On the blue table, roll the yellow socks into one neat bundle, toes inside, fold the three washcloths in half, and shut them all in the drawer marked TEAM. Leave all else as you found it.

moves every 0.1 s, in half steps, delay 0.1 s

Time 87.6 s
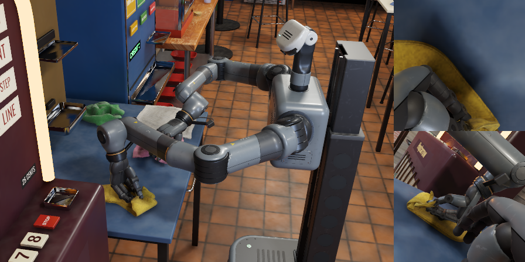C529 R475717598472591469439458433048t517514623i526579625m506579624r484580621e524681716 L458729558562557447544418463000t515464623i524451624m506451625r487453621e511676524

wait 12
L502498500
L504494497t505471487i499515493m500508495r500497500
L504494497t503487495i500499499m500497498r499489501
L504494497t502503499i501488500m500488500r499486500e500488498
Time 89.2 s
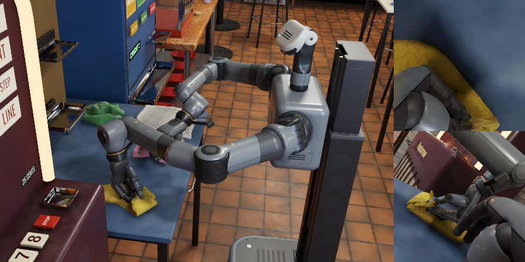C529 R475717598472591469439458433048t517514623i526579625m506579624r484580621e524681716 L458728558562557447544418463000t515464623i524451625m506450625r487451621e511675523

L504494497t502509500i501485500m500486499r499489500e501480496
L502494498t502512501i501485499m500486499r499493499e500484500
Lt500508501i501491500m500489499r499494500
Lt500502500i500497500m500491500
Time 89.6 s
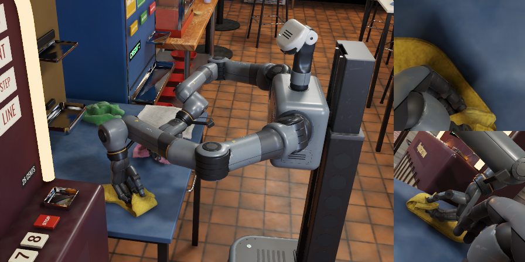C529 R475717598472591469439458433048t517514623i526579625m506579624r484580621e524681716 L459727557562557447544418463015t517469623i525437624m506439624r486439621e512672522

Li500501501m500492502
Lt500499500
hold
Li500502500r500502500
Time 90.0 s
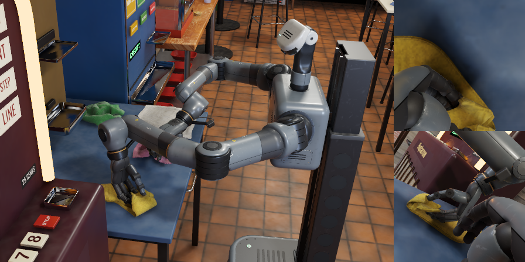C529 R475717598472591469439458433048t517514623i526579625m506579624r484580621e524681716 L459726557562557447544418463020t517472623i525435625m506435623r486435621e512672522

Lt500492499i500505499m500498501r500505500
Lt501486496i499508497m500501500
Lt500501501i500498500m500500502r500498500
L498502500
L495502505t499509502m500497502
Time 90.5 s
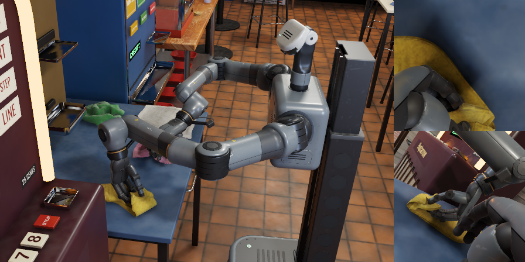C529 R475717598472591469439458433048t517514623i526579625m506579624r484580621e524681716 L458727558562558447544418463007t518462621i525441623m506437623r486438621e512672522

L489502510
L484500513
L489500510m500496501
hold
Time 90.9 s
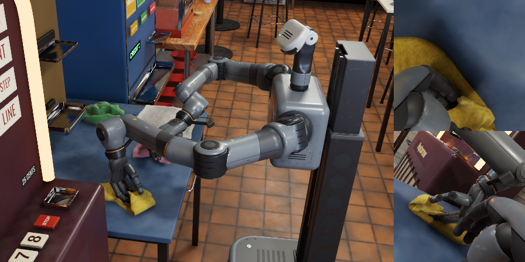C529 R475717598472591469439458433048t517514623i526579625m506579624r484580621e524681716 L456726559562557447544418463019t517471623i525435625m506437624r486434621e510673526

Lm500496501
L500500500
Lm500496501
Lt500504500i500497500m500492501r500497500
L495500505t500509500i501491500m500486500r499491500
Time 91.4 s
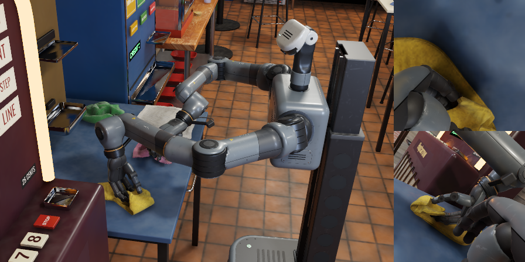C529 R475717598472591469439458433048t517514623i526579625m506579624r484580621e524681716 L456726560562557447544418463020t517471623i525435625m506435625r486434621e510673526

L489500510t500512500i501488500m500480500r499490500
L482500515i501491500m500480500r499491500
L479500518500500500500m500481500
L477496518505500505500i500498500m500483500
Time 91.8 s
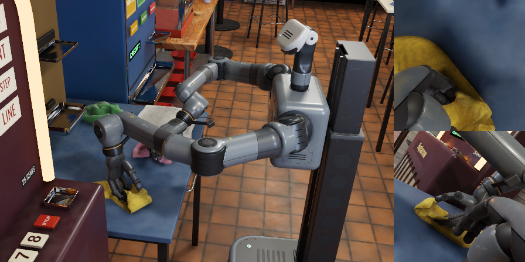C529 R475717598472591469439458433048t517514623i526579625m506579624r484580621e524681716 L453725562562558447544418463041t517483623i526424625m506426623r485424621e507673530

L477490518510500511500m500485501
L482478513514500514500
L487470510517500520500
L493468505520500523500m500502501
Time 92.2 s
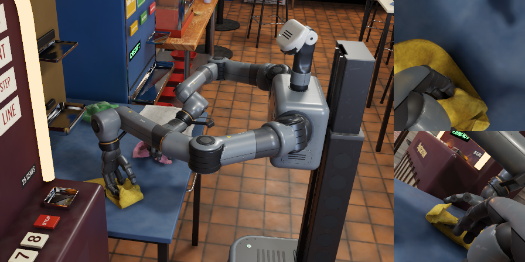C529 R475717598472591469439458433048t517514623i526579625m506579624r484580621e524681716 L449722566557567452551426456051t517484623i526422625m506411624r485423621e509671527

L500472500520500525500m500510500
L505474495520500525500m500511500
L507476493522500525500m500508500
L509476491522500525500m500504500
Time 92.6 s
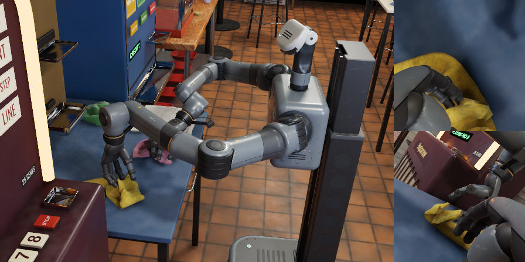C529 R475717598472591469439458433048t517514623i526579625m506579624r484580621e524681716 L448716566542583464563444446046t517484623i526422625m506420625r485423621e517669516

L512478488520500525500
L516482487520500523500
L518486487517500520500
L516490487515500516500
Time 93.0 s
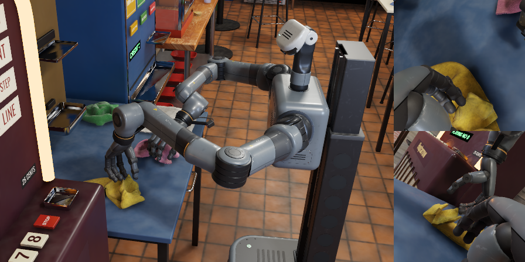C529 R475717598472591469439458433048t517514623i526579625m506579624r484580621e524681716 L450713564528593476571463440045t517484623i526422625m506422625r485423621e525668508

L511492490510500511500
L505496493505500505500
hold
hold
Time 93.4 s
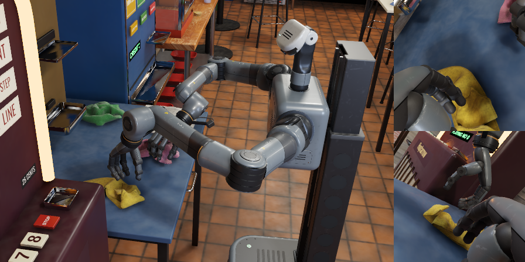C529 R475717598472591469439458433048t517514623i526579625m506579624r484580621e524681716 L452711562519597483574475437045t517484623i526422625m506422625r485423621e533666502

L502502500t500501500i500499500m500499500r500499500
L507500493502502502500t500502500r500498500
L512500486505502503500
L517502477505504507500
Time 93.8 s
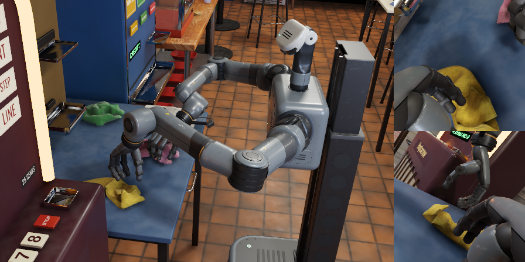C529 R475717598472591469439458433048t517514623i526579625m506579624r484580621e524681716 L453711562518597485573476437047t517485623i526422625m506421625r485421621e534666502

L520504471508506511500
L523506468512506512500
L523510468512506512500
L520512471512508514500
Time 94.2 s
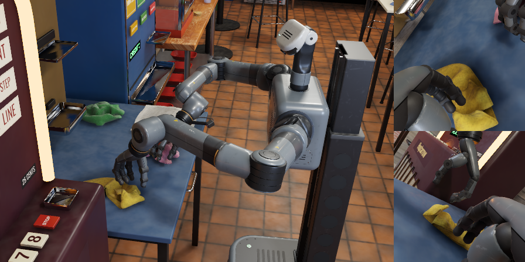C529 R475717598472591469439458433048t517514623i526579625m506579624r484580621e524681716 L457713556510599491572486432048t517486623i526422625m506421625r485421621e544663497

L516516475512508514500
L515518481510506511500
L512522486507504509500
L509530491507502507500
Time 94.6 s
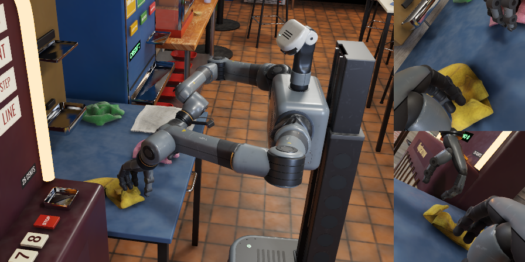C529 R475717598472591469439458433048t517514623i526579625m506579624r484580621e524681716 L461717551500600500569500428048t517486623i526422625m506421625r485421621e556656494

L507536493
L503534495503500504500
L498530500505500505500
L490524512507500507500
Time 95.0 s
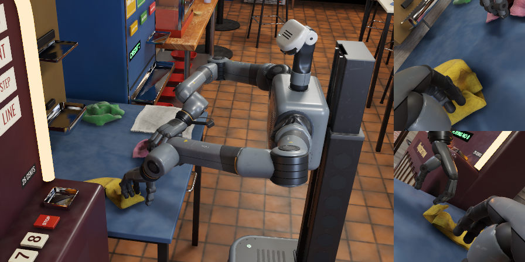C529 R475717598472591469439458433048t517514623i526579625m506579624r484580621e524681716 L461723550497600503569504428048t517486623i526422625m506421625r485421621e558656494

L481518521507500509500
L475516524507500507500
L475516524505500503500
L479514524
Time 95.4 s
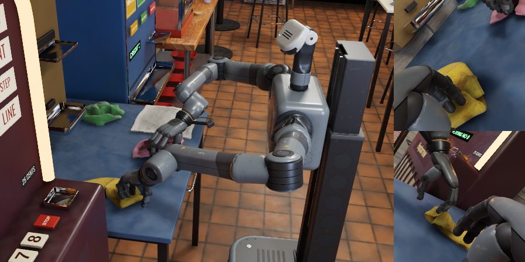C529 R475717598472591469439458433048t517514623i526579625m506579624r484580621e524681716 L457728555492599508569511428048t517486623i526422625m506421625r485421621e555660494

L483512521
L486510514
L489506510
L495502505
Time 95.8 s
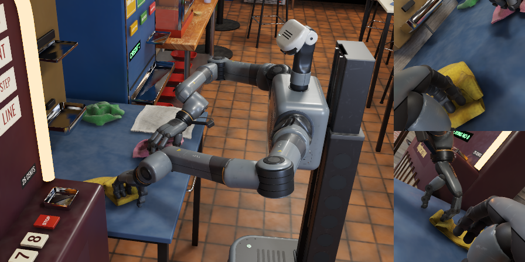C529 R475717598472591469439458433048t517514623i526579625m506579624r484580621e524681716 L453730559492599508569512428048t517486623i526422625m506421625r485421621e550665494

hold
Li500499500
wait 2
L500496500500502500500
L498490500502504502500
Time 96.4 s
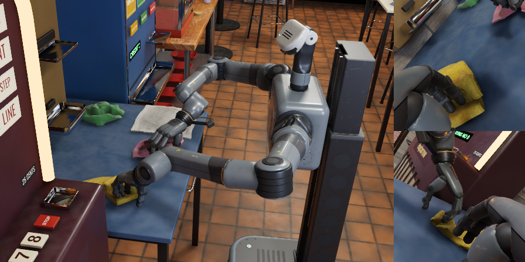C529 R475717598472591469439458433048t517514623i526579625m506579624r484580621e524681716 L453730559492599509569512428048t517486623i526421625m506421625r485421621e549666495

L496488501505504503500
L495488505505504505500
L489492510503504504500e490498504
L486500514
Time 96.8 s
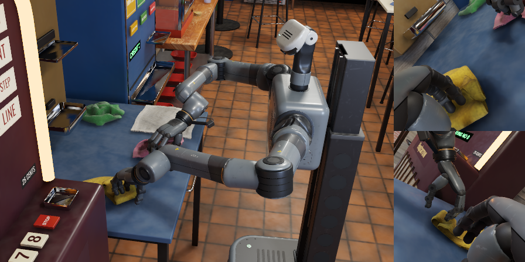C529 R475717598472591469439458433048t517514623i526579625m506579624r484580621e524681716 L452728560489599512566516426048t517486623i526421625m506421625r485421621e549665495

L486504516
L488506512
L493510507498500498500
L497514505495500497500
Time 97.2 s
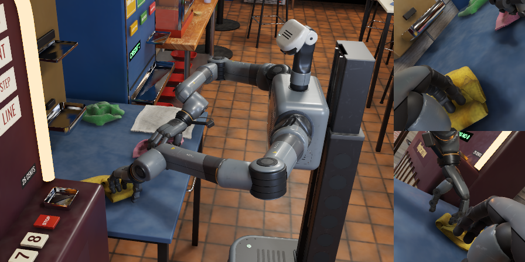C529 R475717598472591469439458433048t517514623i526579625m506579624r484580621e524681716 L449728563490599511566515426048t517486623i526421625m506421625r485421621e546667496

L498514502495500497500
L498512500
L500510500
L500510500500500498500m500499500
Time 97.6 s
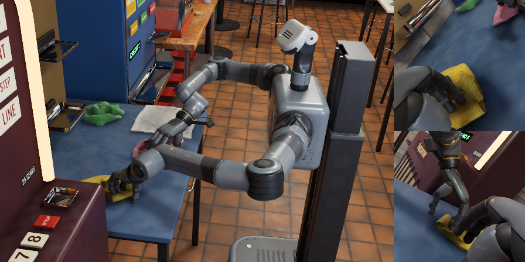C529 R475717598472591469439458433048t517514623i526579625m506579624r484580621e524681716 L449730563491599509566512426048t517486623i526421625m506421625r485421621e544669496

hold
hold
Lt500499501
hold
Li500501500
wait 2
Lt499499500i500501500r500501500
L500510502t500495499i500505500m500505500r500505500
L498510502502500502500
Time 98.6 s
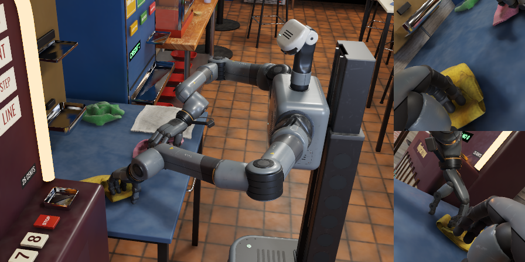C529 R475717598472591469439458433048t517514623i526579625m506579624r484580621e524681716 L449730563492599508566512426048t517486624i526422625m506421624r485421621e544669496

L497510505505500503500i500505500r500505500
L497510505t500496500i500505500m500505500r501506500
L497510505504500501500t500496500i500505500r500506500
L495510505505500503500i500505500m500504500r501506500
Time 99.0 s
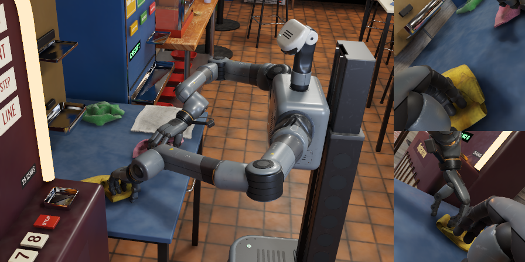C529 R475717598472591469439458433048t517514623i526579625m506579624r484580621e524681716 L448730564490599510566514426038t517482623i526427625m506428624r485428621e544669496

L497510505505500503500t500496500i500505500m500504500r501506500
L497512505505500503500t500496500i500505500m500504500r501506500
L497512505505500505500t500495500i499505500m500504500r501506500
L497512505507500505500i499506500m500504500r501506500
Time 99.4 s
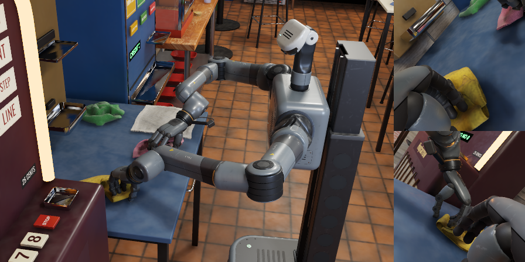C529 R475717598472591469439458433048t517514623i526579625m506579624r484580621e524681716 L447730565488598513565518426031t516480623i525433625m506433624r486435621e544670496

L495512505509500505500t501495501i499506500m500504501r501506500
L494514503509500507500t501495501i499506500m500504501r501506499
L498514502507500507500t501495500i499506499m500504500r501506499
L500514502505500505500t500494500i499506500m500505500r501506500
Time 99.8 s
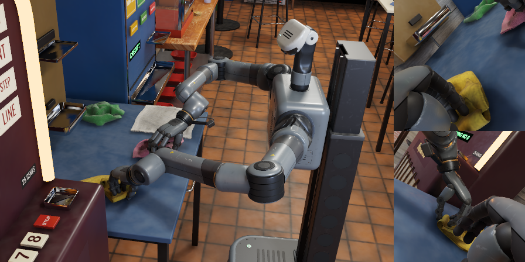C529 R476717598472591469439458433048t517514623i526579625m506579624r484580621e524681716 L446730566483597518565524428019t517475624i525440625m506438625r487443621e544670496

Lt500494500i499506500m500505500
L498514502t500495500i500505500m500505500r500505500
L500512502502500500500t500495500i499507499m500505500r501506500
Lt500495500i499507499m500505500
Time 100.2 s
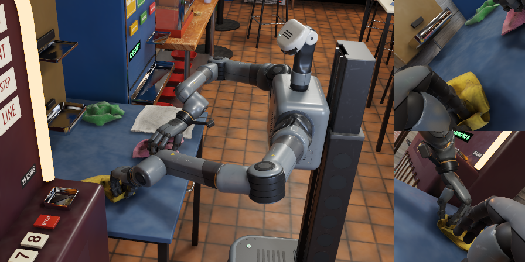C529 R475717598472591469439458433048t517514623i526579625m506579624r484580621e524681716 L446730566482596520564527428005t516467623i524446625m506444625r487450621e545670496

Lt501495500m500505500
Lt500495500m500506500
Li500503499m500506499
Lt502486496i499510497m500504498
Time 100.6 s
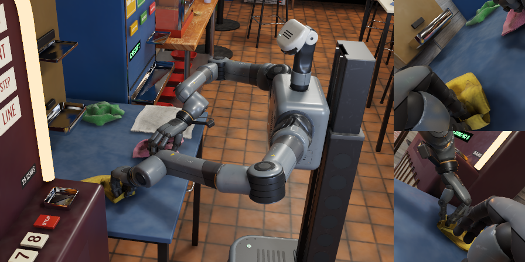C529 R475717598472591469439458433048t517514623i526579625m506579624r484580621e524681716 L446730566481596520564527428001t516465624i524448625m506448626r487453621e545670496

Lt503473489i499518492m500508495
Lt505463483i498523489m500511494
Lm500511494
Lt506466483
hold
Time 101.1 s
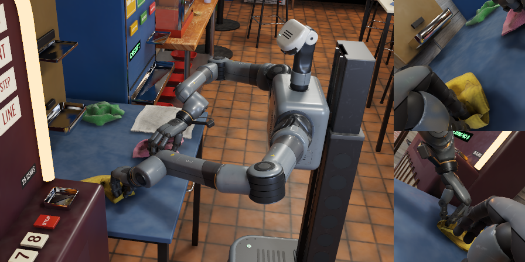C529 R475717598472591469439458433048t517514623i526579625m506579624r484580621e524681716 L446730566481596520564527428000t515463624i524449625m506449625r487453621e545670496

Lt506466483
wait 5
L503504495
L505498493499498496500
L509490491497496496500
L510484488495496497500
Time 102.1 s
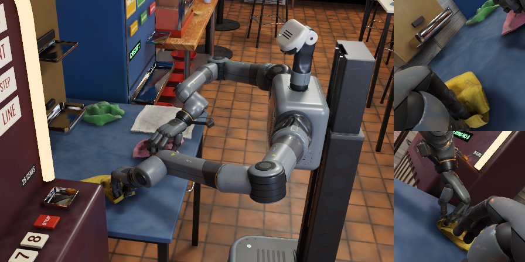C529 R475717598472591469439458433048t517514623i526579625m506579624r484580621e524681716 L447729565483597519565526429000t515462624i524449625m506449625r487453621e546669495

L514482488495494495500
L516484485493494493500
L520488485491494491500
L522490484490492487500
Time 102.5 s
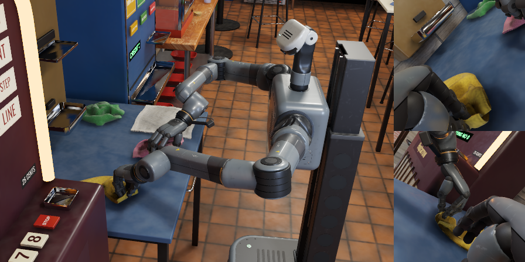C529 R475717598472591469439458433048t517514623i526579625m506579624r484580621e524681716 L450727562486598514569520430000t515462624i524449625m506449625r487453621e548666495

L524490484490492487500
L526492486490494487500
L524496486490494487500
L522496486490494489500
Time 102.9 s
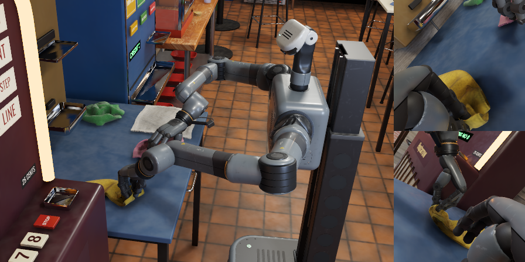C529 R475717598472591469439458433048t517514623i526579625m506579624r484580621e524681716 L455725559495600506574508433000t515462624i524449625m506449625r487453621e551662494

L518498489493496491500
L515498494495496495500
L508498497497498496500
hold
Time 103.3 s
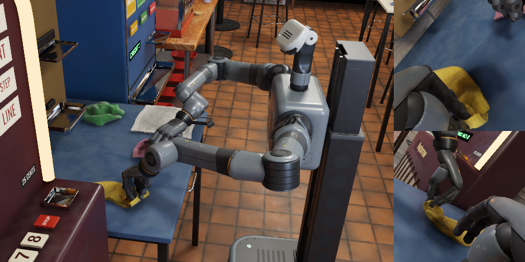C529 R475717598472591469439458433048t517514623i526579625m506579624r484580621e524681716 L459725556500600500576501435000t515462624i524449625m506449625r487453621e553660494

L500500500
hold
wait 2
L500496502495500497500
L498492502493500493500
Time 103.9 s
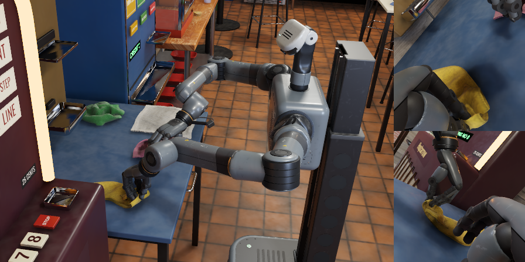C529 R475717598472591469439458433048t517514623i526579625m506579624r484580621e524681716 L459725556500600500576500435000t515462624i524449625m506449625r487453621e553660494

L496488503490498489500
L495488505487498484500
L493486507485498480500
L491486507484498478500
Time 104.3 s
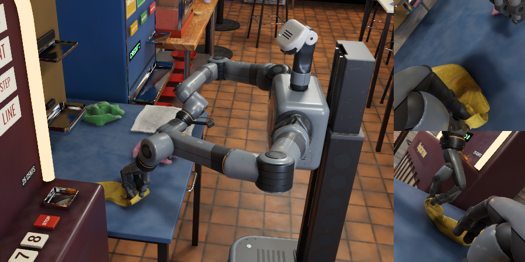C529 R475717598472591469439458433048t517514623i526579625m506579624r484580621e524681716 L459722556508599493576489436000t515462624i524449625m506449625r487453621e548662495

L489488508482498479500
L489492508482498479500
L487496510482498479500
L484498513482496479500e439508538
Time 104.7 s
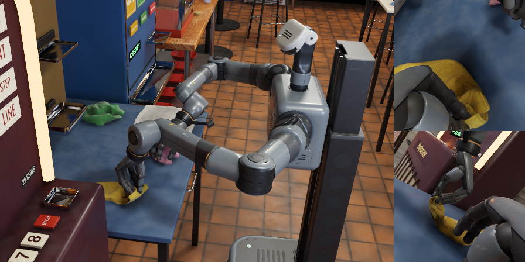C529 R475717598472591469439458433048t517514623i526579625m506579624r484580621e524681716 L457720557524595481574469440000t515462624i524449625m506449625r487453621e537667500

L480498515482496479500
L477498518482496479500
L477500518484496478500
L476500516484496478500
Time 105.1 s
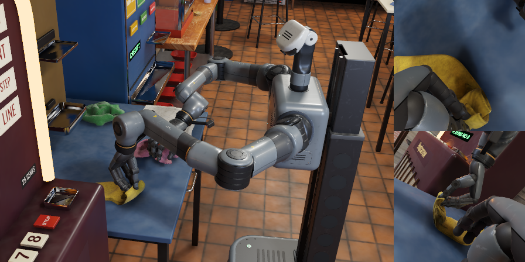C529 R475717598472591469439458433048t517514623i526579625m506579624r484580621e524681716 L453719560542585468568448448000t514462623i524450625m506449625r487453621e521670512

L476502516485496480500
L476506516485494482500
L478510516487494484500
L478514516489494483500
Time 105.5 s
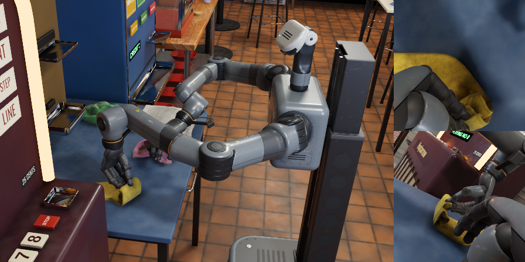C529 R475717598472591469439458433048t517514623i526579625m506579624r484580621e524681716 L449719563554575462561434456000t514462623i524450625m506449625r487453621e513671521

L480518513490494485500
L482518511490496487500
L487514508490498489500
L491510507493498493500
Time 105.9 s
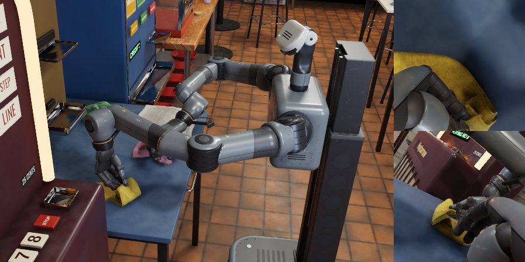C529 R475717598472591469439458433048t517514623i526579625m506579624r484580621e524681716 L444723566565564459554423465000t514462623i524450625m506448625r487453621e504673536

hold
L498502500
hold
hold
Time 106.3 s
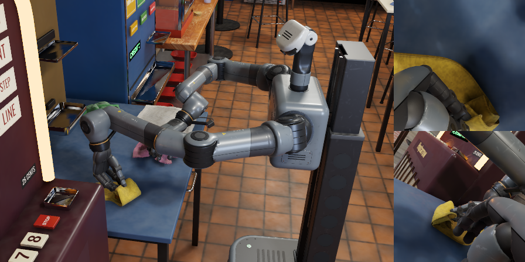C529 R475717598472591469439458433048t517514623i526579625m506579624r484580621e524681716 L443724567566562458552421467000t514462623i524450625m506448625r487453621e503674539

hold
R499500504500502500500
R495500509500506500500 L498502500500498498500
R494500513500510500500 L496504503
R492500515500512500500 L497506505500498498500
